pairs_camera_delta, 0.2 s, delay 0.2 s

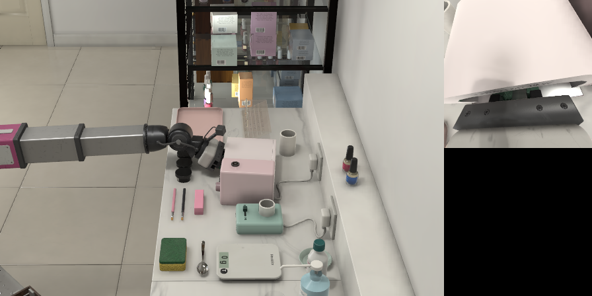R 35 53 2055, 87 47 14, -14 51 -85, 24. Camera 1145, 0 -85 -52

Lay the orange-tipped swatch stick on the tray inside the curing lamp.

position x=-20 y=-12 z=-4 rotation rx=+0.0 ry=+0.0 rz=+0.0
